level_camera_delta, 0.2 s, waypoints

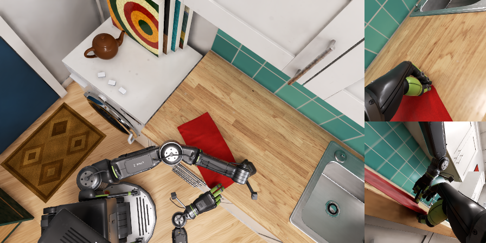R 281 1149 25, 73 51 46, 42 -86 28, 45, tips 15 17 124, 24 77 125, 6 77 125, -10 40 66, -21 39 60. L 411 1156 91, -11 99 -10, -88 -14 -46, 0, tips 15 -38 126, 24 -49 125, 8 -50 127, -10 -43 56, -22 -42 51. Camera 2083, 10 95 29, 99 -10 0

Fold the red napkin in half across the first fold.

R500502499499500501491t500504500i500496500m500495500r500500500l500500500 L500501500500500500500t501481493i497507497m498509496r500500500l501501500
